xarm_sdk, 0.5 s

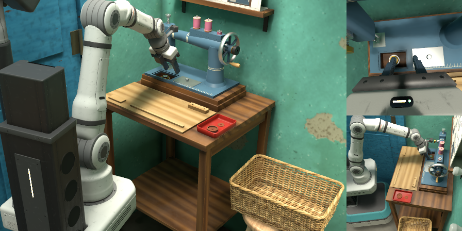R 638 -38 94, 48 -14 -86, -29 -96 -1, 48. Base. Camera -974 -716 793, 82 34 -46, 39 -92 1
arm.set_servo_cartesian([638.5, -37.7, 94.5, -179.1, -30.1, -17.5])
arm.set_gripper_position(371)
base.move(0.0, 0.0, 0.0)

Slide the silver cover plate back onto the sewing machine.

arm.set_servo_cartesian([614.6, -101.6, 97.5, -179.2, -30.2, -17.5])
arm.set_gripper_position(201)
base.move(0.1, 0.0, 0.0)
